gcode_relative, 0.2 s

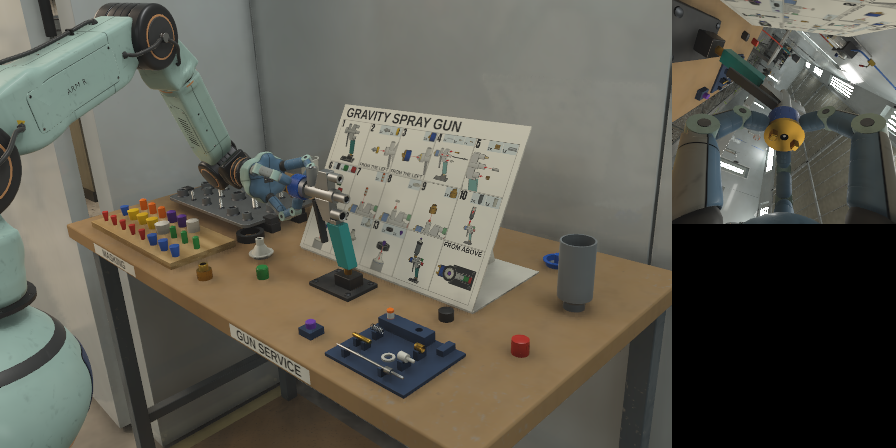R 485 -5 945, -1 -100 1, 10 1 100, 37, tips 0 -26 132, 23 13 132, -23 13 132. Base. Camera -170 -836 1268, 62 70 -35, 73 -68 -7

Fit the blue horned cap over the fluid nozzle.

G91 G1 X0.3 Y-0.8 Z-0.3 A0.1 B-9.6 C0.2 S39.4
M100 (thumb) 0.0 -6.4 2.1
M100 (index) 7.2 3.9 2.3
M100 (middle) -6.7 4.9 2.2
